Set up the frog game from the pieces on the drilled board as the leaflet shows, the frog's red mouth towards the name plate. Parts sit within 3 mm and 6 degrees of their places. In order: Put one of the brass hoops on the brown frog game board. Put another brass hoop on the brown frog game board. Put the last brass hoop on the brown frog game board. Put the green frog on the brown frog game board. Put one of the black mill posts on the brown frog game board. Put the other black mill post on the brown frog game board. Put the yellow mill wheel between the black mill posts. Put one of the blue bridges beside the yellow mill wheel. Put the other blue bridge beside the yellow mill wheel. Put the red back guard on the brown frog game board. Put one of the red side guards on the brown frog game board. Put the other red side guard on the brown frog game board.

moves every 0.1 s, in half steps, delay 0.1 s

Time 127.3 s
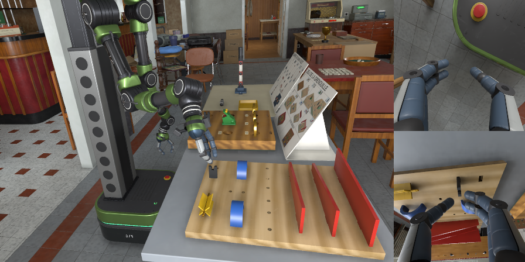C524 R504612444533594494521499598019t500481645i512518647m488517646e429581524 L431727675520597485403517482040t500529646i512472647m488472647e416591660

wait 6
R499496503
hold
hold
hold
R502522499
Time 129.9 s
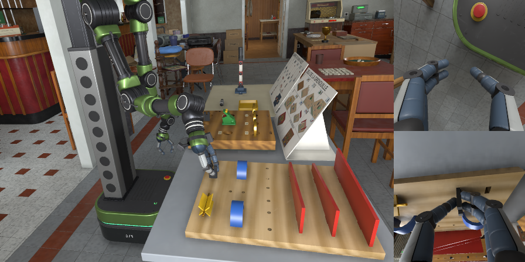C524 R505625444534594493521500598003t500490645i512510646m488510646e428582525 L431727675520597485403517482040t500529646i512472647m488472647e416591660

R498440518
R496430536
R496438570502498499500
R495456602
R494472622504496500500
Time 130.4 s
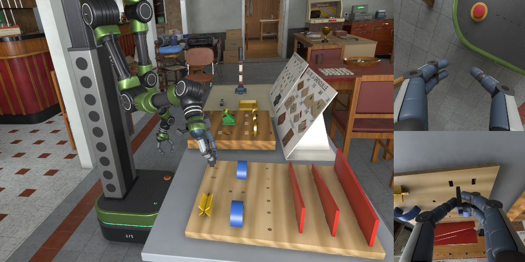C524 R504613452534594493521500598003t500490645i512510646m488510646e428583528 L431727675520597486403517482040t500529646i512472647m488472647e416591660

R495478630
R495480630
R495482630502498499500
R494482628504496499500
R492482629
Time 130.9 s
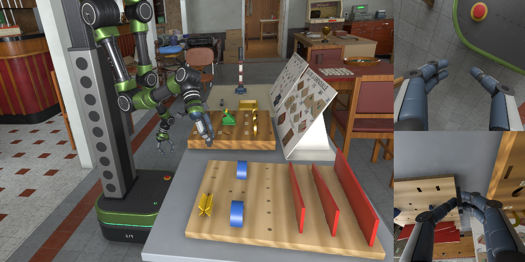C524 R503609479534594494519499598003t500490645i512510646m488510646e420588540 L431727675520597485403517482040t500529646i512472647m488472647e416591660

R493482631504496500500
R493482631
R495482630504496499500
R495482630
R495482630504496499500
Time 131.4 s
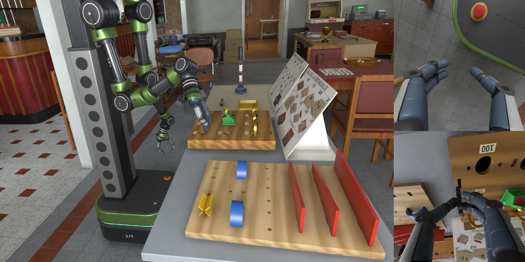C524 R502605508535594497517497599003t500490645i512510646m488510646e412590549 L431727675520597485403517482040t500529646i512472647m488472647e416591660

R494484628
R495490624504498500500
R494500615504498500500
R495520585
R497538550
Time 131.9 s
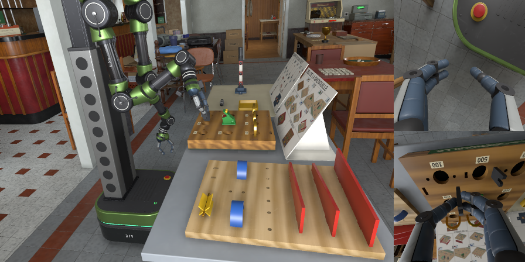C524 R501603535535594499515495599003t500490645i512510646m488510646e408591553 L431727675520597485403517482040t500529646i512472647m488472647e416591660

R497542520
R498534507
R498526501
R498520501
R498514501
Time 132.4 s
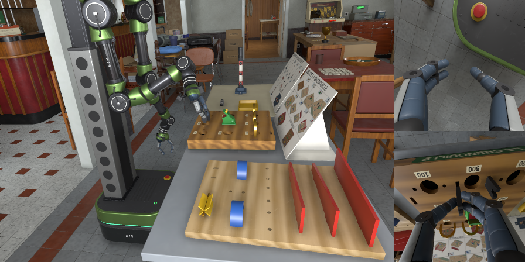C524 R501611539535594500515495599003t500490645i512510646m488510646e404591554 L431727675520597485403517482040t500529646i512472647m488472647e416591660

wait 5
R497498499
hold
hold
R497502499
R497506499
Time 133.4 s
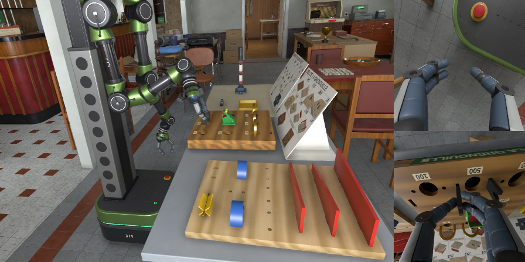C524 R500612539535594500515494599003t500490645i512510646m488510646e403591554 L431727675520597485403517482040t500529646i512472647m488472647e416591660

R497510499
R497510499500502500500
R497510499
R498510501
R498510501
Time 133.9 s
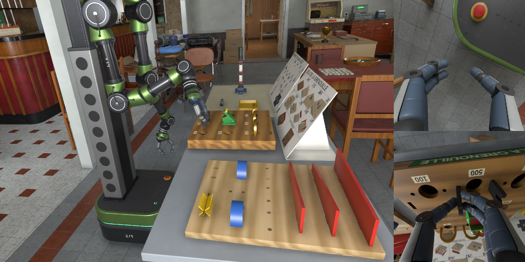C524 R500615538535594500516494599003t500490645i512510646m488510646e403591554 L431727675520597485403517482040t500529646i512472647m488472647e416591660

R498512501
R498512501
R498512501t500510496i500489496m500490496
R498510501
hold
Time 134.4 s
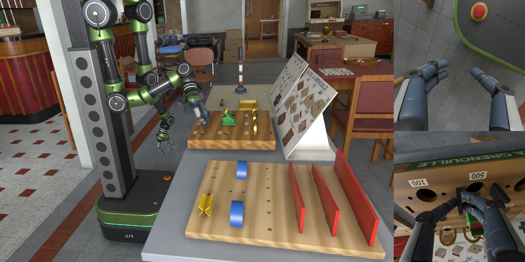C524 R500617539535594500516494599003t500490645i512510646m488510646e402591554 L431727675520597485403517482040t500529646i512472647m488472647e416591660

hold
Rt500509496i500491496m500492496
R499500498t500504499i500496499m500497499
Rt500499500i500501500m500501500
Rt500498500i500502500m500502500
Rt500497500i500503500m500503500
Rt500496500i500504500m500504500
Rt500495500i500505500m500505500
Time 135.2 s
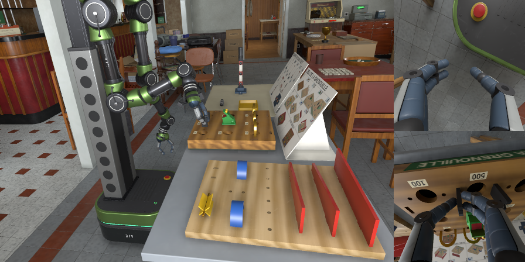C524 R500618538535594500516494599008t500487645i512512647m488512646e402591554 L431727675520597485403517482040t500529646i512472647m488472647e416591660

R498496501t500496500
R498482501t500497500i500503500
R498464501
R498440501
R497426499
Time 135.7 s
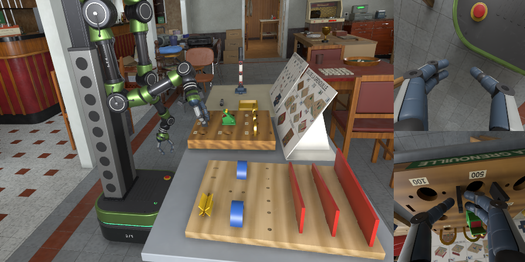C524 R500615539535594500516494599018t500482645i512517647m488517646e402591554 L431727675520597485403517482040t500529646i512472647m488472647e416591660

R497426499
R497440499
R498462501
hold
hold
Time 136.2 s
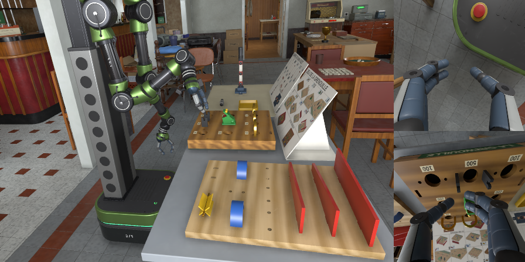C524 R500602538535594500516494599019t500482645i512517647m488517646e408591554 L431727675520597485403517482040t500529646i512472647m488472647e416591660

hold
hold
B501497500
B503491500
B505482500
B508474500
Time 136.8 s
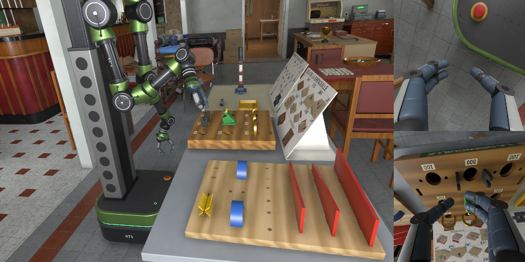C524 R501601538535594499516495599019t500482645i512518647m488517646e409591552 L431727674520597485403517482040t500529646i512472647m488472647e416591658

B510466500
B513459500
B514452500
B516446500
B518441499
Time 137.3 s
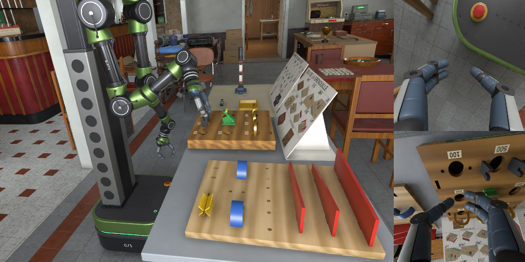C524 R503601518535594500516495599019t500482645i512518647m488517646e411591533 L434727654520597485403517482040t500529646i512472647m488472647e418591639

B519437499
B520434500
B521431500
B521430500
B521429499
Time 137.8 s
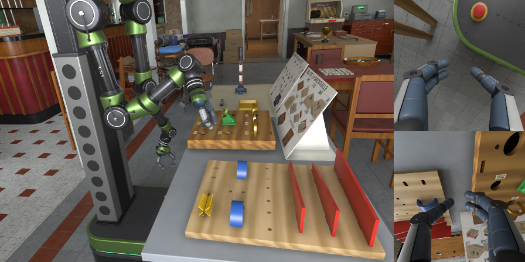C524 R507601483535594500516495599019t500482645i512518647m488517646e416591499 L438727620520597485403517482040t500529646i512472647m488472647e423591605

B521430500
B521432500
B520435500
B518438499
B517442499
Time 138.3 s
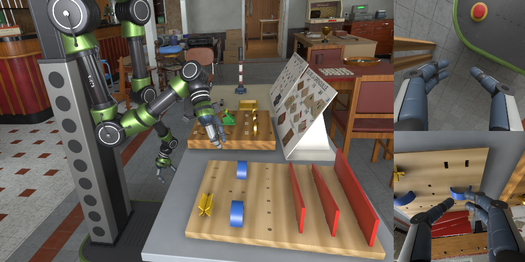C524 R512601446535594500516494599019t500482645i512518647m488517646e420591461 L443727583519597486403517482040t500529646i512472647m488472647e428591568

B516447500
B514453500
B512460500
B510468500
B507476500
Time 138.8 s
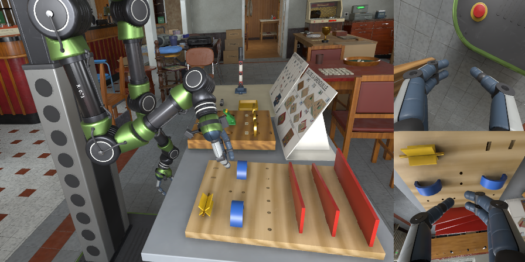C524 R515601418535594500516494599019t500482645i512518647m488517646e424591434 L447727555519597486403517482040t500529646i512472647m488472647e431591540

B505484500
B502492500
hold
hold
hold
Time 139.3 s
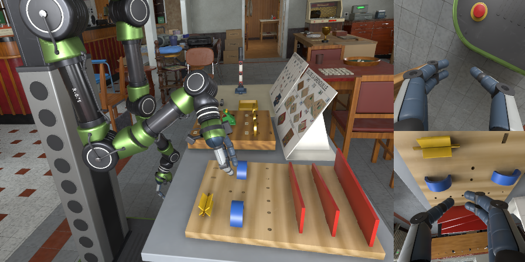C524 R516601410535594500516494599019t500482645i512518647m488517646e425591426 L448727547519597486403517482040t500529646i512472647m488472647e432591532

hold
hold
R491500499494492500500i500499500
R485502501487484500500t500503499i500496499m500498500
R477502502478476500500t500501500i500499500m500499500
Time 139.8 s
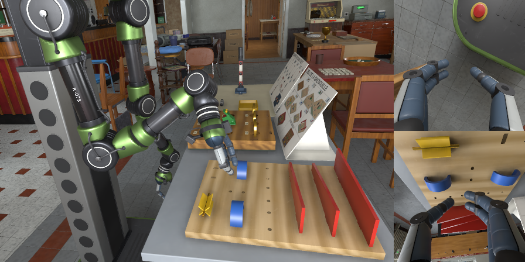C524 R516601410535594499515495599019t500482645i512517647m488517646e424591426 L448727547519597485403517482040t500529646i512472647m488472647e432591532

R473504502472472500500t500502499i500498499m500498499
R470506500468468501500t500498500i500501500m500501500
R470506500468466501500t500502500i500498500m500498500
R468506501468466501500t500505499i500496499m500496499
R468506501468466501500t500507498i500494498m500494499
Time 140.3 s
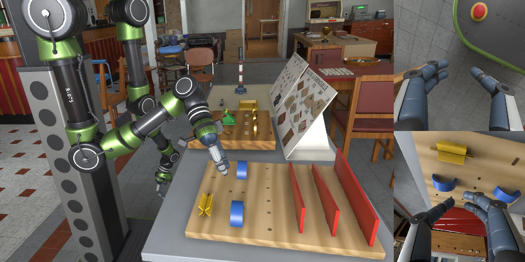C524 R511602410535593488494515599016t500483645i512515646m488516646e413591426 L447727547519597485403517482040t500529646i512472647m488472647e432591532

R468506501468466499500t500498501i500502501m500501501
R468506501468464501500i500504501
R468506501470464500500
R470506500470466500500
R470508500470466499500m500501500
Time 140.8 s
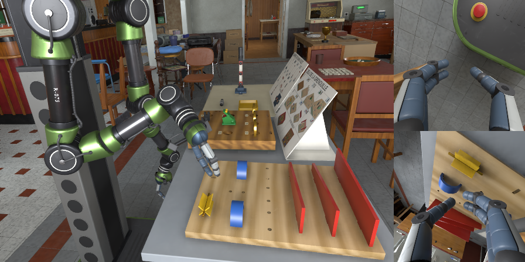C524 R504604410539589476468537587014t500484645i512515646m488515647e397589422 L447727547520597485403517482040t500529646i512472647m488472647e432591532

R470506500468466499500
R468506501468466501500
R468506499468466501500
R468508499468466501500
R468508499468464501500
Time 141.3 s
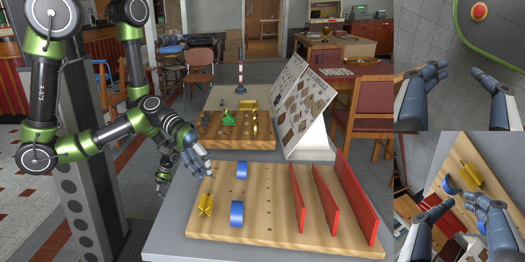C524 R498605410546582467448556565016t500483645i512516646m488516647e382584416 L447727547520597485403517482040t500529646i512472647m488472647e432591532

R470508500470464500500
R470508500470466500500
R470512500470466499500
R470516500470466500500
R474526499475472501500
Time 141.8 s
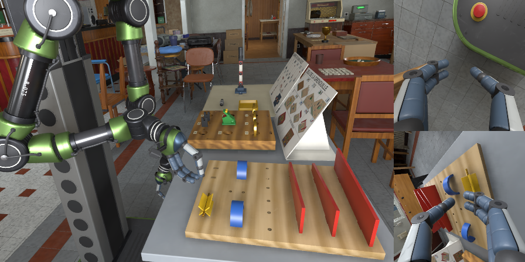C524 R492607410556574461435567535016t500483645i512516646m488516647e368576410 L447727547520597485403517482040t500529646i512472647m488472647e432591532

R480534499481478501500
R489536500489488500500
R496530501
R498526501
R500524500
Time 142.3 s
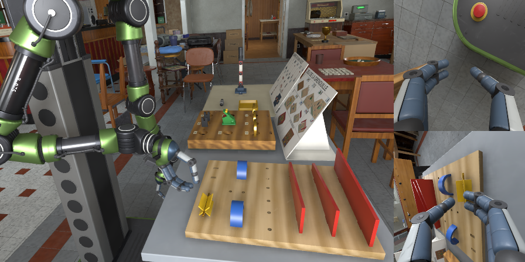C524 R488613410561568461431571515016t500483645i512516646m488516647e361572408 L447727547520597485403517482040t500529646i512472647m488472647e432591532

hold
hold
hold
R498500501
hold
hold
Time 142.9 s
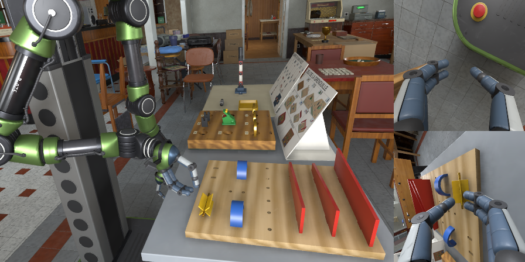C524 R488616410561568461431571515016t500483645i512516646m488516647e361572409 L447727547520597485403517482040t500529646i512472647m488472647e432591532

R500500500
hold
hold
R503502501
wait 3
R514516491
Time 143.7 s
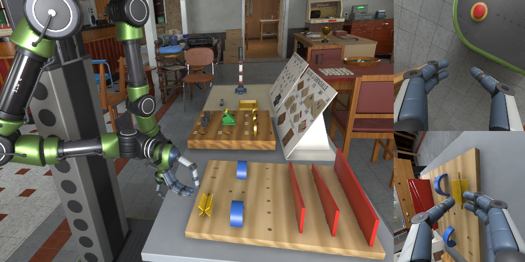C524 R488616410561569461431571515016t500483645i512516646m488516647e362572409 L447727547520597485403517482040t500529646i512472647m488472647e432591532

R525534482500498500500t500504500i500496500m500496500
R536544476t500505500m500495500
R533542479t500505500i500496500m500495500
R524528485t500505500i500495500m500495500
Rt500505500m500495500
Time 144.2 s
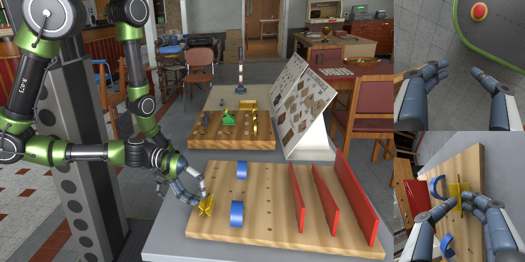C524 R494624406562568461431571515006t500488645i512512646m488511647e364576418 L447727547520597485403517482040t500529646i512472647m488472647e432591532

Rt500505500i500495500m500495500
Rt500500499i500495500m500495500
Rt500502500i500499500m500499500
Rt500506497i500498498m500497498
Rt500511496i500495497m500495497
Rt500512494i500493496m500492496
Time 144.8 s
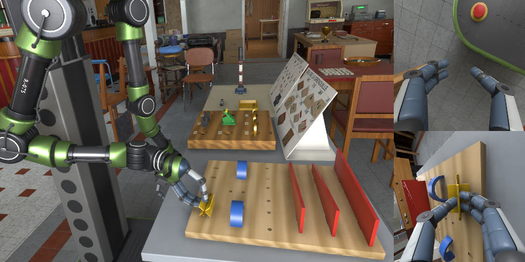C524 R495625406562569461431571515000t500490646i512508647m488507647e365577420 L447727547520597485403517482040t500529646i512472647m488472647e432591532

Rt500511495
hold
Ri500492497
hold
hold
R501482502497500499500
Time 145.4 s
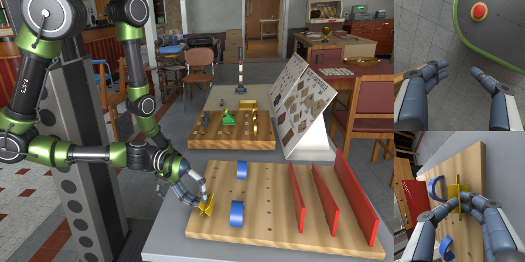C524 R495625405562569461431571515000t500492645i512508646m488507646e365577420 L447727547520597485403517482040t500529646i512472647m488472647e432591532

R500464504
R502440516501500502500
R503430535502500506500
R508438572502500512500
R508456602504500516500
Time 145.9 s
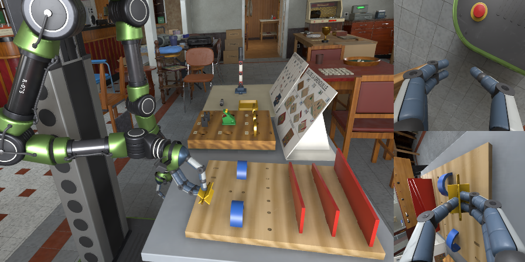C524 R495615409560569461430570515000t500492645i512508646m488507646e365576416 L447727547520597485403517482040t500529646i512472647m488472647e432591532

R510472622506498521500
R508478629505498524500
R509478633505498524500
R507478634505500524500
R509478633507500523500
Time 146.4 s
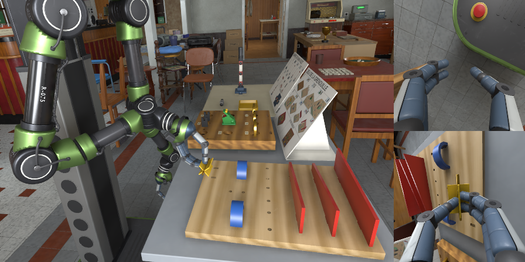C524 R497609436549579464420557516000t500492645i512508646m488507646e386584403 L447727547520597485403517482040t500529646i512472647m488472647e432591532

R509478631506500521500
R510478631506500521500
R510478631506500521500
R510478631507498523500
R508478629507498523500
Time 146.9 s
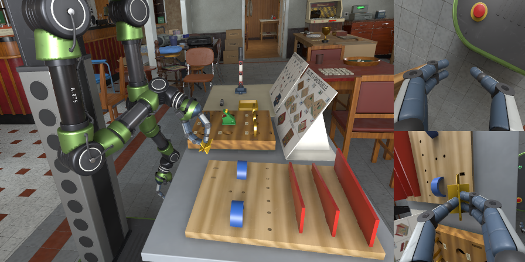C524 R498604465536587467411543518000t500492645i512508646m488507646e410591420 L447727547519597485403517482040t500529646i512472647m488472647e432591532

R508478629507498523500
R508478629506500521500
R510478629506500521500
R510478629506500521500
R507478628506498521500
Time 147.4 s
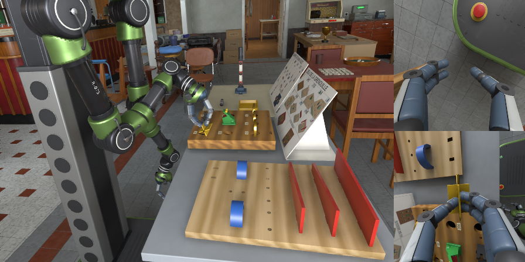C524 R500600494521593470405527518000t500492645i512508646m488507646e427588444 L447727548519597485403517482040t500529646i512472647m488472647e432591532

R507476628506498521500
R507478628507498523500
R509476627508500522500
R509478627508500521500
R509478627508500521500
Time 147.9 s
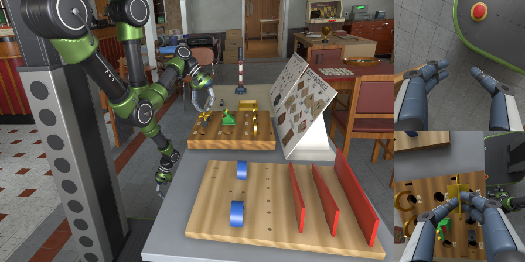C524 R502596522505596474402510518000t500492645i512508646m488507646e440577468 L447727548519597485403517482040t500529646i512472647m488472647e432591532

R506484626506498521500
R505492616507498519500
R504516584505498513500
R501536549505500507500
R501542519
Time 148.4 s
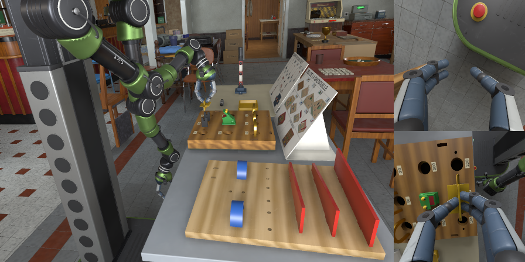C524 R503595547491597476402495518000t500492645i512508646m488507646e449559488 L448727548519597485403517482040t500529646i512472647m488472647e432591532

R500534504
R500526500t500509496m500491496
R497522499
R497514499
hold
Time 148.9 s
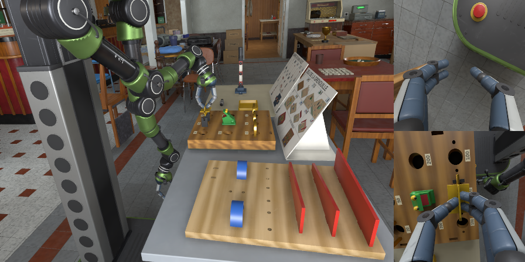C524 R503602548491597477402495518000t500492645i512508646m488507646e450558489 L447727548519597485403517482040t500529646i512472647m488472647e432591532

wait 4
R497498497
hold
hold
R497498497
hold
hold
hold
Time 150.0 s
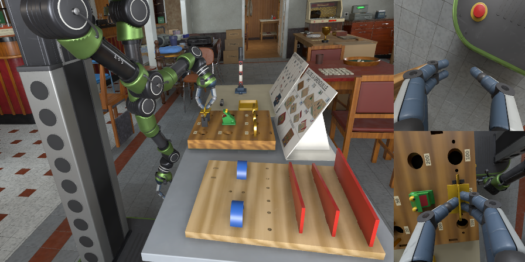C524 R503603548491597477402495518000t500492645i512508646m488507646e449559488 L447727548519597485403517482040t500529646i512472647m488472647e432591532

R497500499501498502500
R496504500503494503500
R495508498503492503500
R495510498
R497510499
R497512499
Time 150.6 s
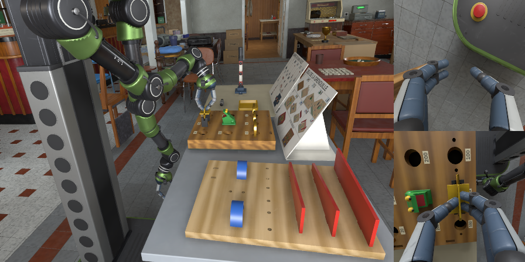C524 R502605548490597478401493514000t500492645i512508646m488507646e449560487 L447727548519597485403517482040t500529646i512472647m488472647e432591532

R497512499
R497512499
R497512499
R497512499
R497512499
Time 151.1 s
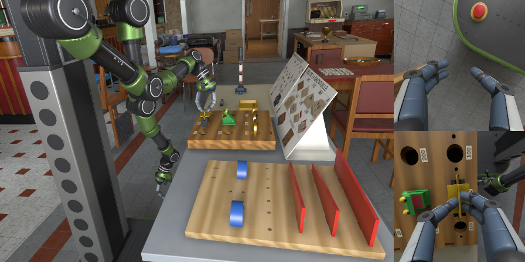C524 R502608548490597478401493514000t500492645i512508646m488507646e449560487 L447727548519597485403517482040t500529646i512472647m488472647e432591532

R499510498
R499512498
R499512498
R497510499
hold
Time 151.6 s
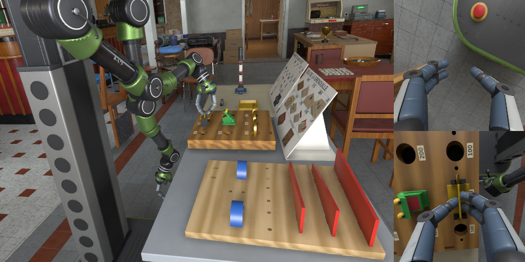C524 R502611548490597478401493514000t500492645i512508646m488507646e449561487 L447727548519597485403517482040t500529646i512472647m488472647e432591532

hold
Rt500507497i500494497m500493497
R497498499t500502499i500498499m500498499
Rt500499500i500501500m500501500
Rt500498500i500502500m500502500
Rt500497500i500503500m500503500
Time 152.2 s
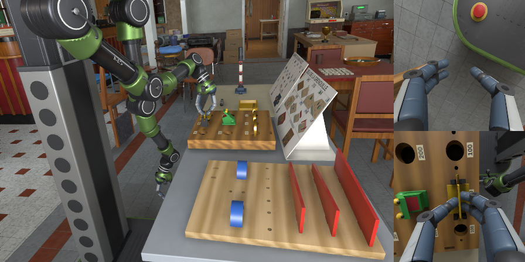C524 R502611548490597479401493514000t500491645i512509646m488508647e449561487 L447727548519597485403517482040t500529646i512472647m488472647e432591532

Rt500496500i500504500m500504500
Rt500494500i500506500m500507500
R499496498t500495500i500504500
R499480498
R497462499i500501500
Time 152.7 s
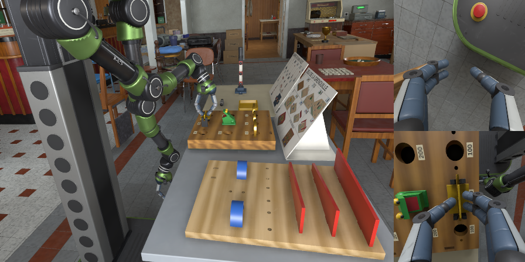C524 R502611548490597478401493514013t500485645i512515646m488514646e449561487 L447727548519597485403517482040t500529646i512472647m488472647e432591532

R497448499
R497448499
R497462497
hold
hold
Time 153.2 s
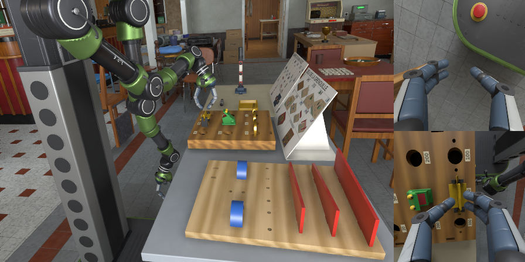C524 R502602548490597479401493514015t500483645i512516646m488516646e449560487 L447727548519597485403517482040t500529646i512472647m488472647e432591532

R499498498
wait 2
B498506500
B494517500
B488530500
B484542500
